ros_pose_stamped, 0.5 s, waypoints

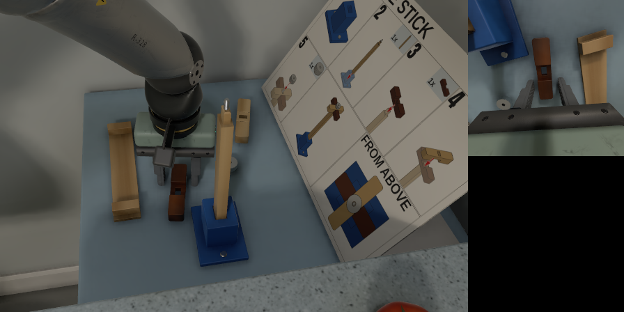R 555 241 12, 0 0 -100, -98 18 0, 42. Camera 517 -213 574, 18 64 -75, 98 -21 6
pose: {position: {x: 0.5552, y: 0.2413, z: 0.0125}, orientation: {x: 0.641, y: -0.767, z: -0.001, w: 0.000}}
gripper: {position: 0.0421}

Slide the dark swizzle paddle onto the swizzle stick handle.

pose: {position: {x: 0.5553, y: 0.2412, z: 0.0126}, orientation: {x: 0.639, y: -0.769, z: -0.001, w: 0.000}}
gripper: {position: 0.0000}
